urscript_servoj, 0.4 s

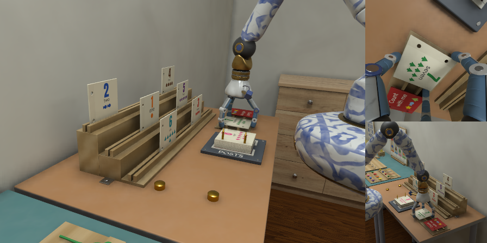R joints 36 36 9 119 -12 25 -17, 416 -187 22, 1 0 -100, 100 -1 1, 113, tips 0 -64 147, 56 32 146, -56 32 146. Torso joints 498. Base. Camera 277 701 301, 34 -89 -31, -93 -37 5
servoj([0.6210, 0.6329, 0.1577, 2.0689, -0.2024, 0.4416, -0.3053])
rq_move(52)
set_thumb([0.000, -0.064, 0.147])
set_index([0.056, 0.032, 0.146])
set_middle([-0.056, 0.032, 0.146])
set_torso([0.498])
set_base([0.000, 0.000, 0.0000])

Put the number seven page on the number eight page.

servoj([0.6176, 0.6241, 0.1588, 2.0741, -0.2008, 0.4448, -0.3022])
rq_move(81)
set_thumb([0.000, -0.062, 0.148])
set_index([0.046, 0.027, 0.147])
set_middle([-0.046, 0.027, 0.147])
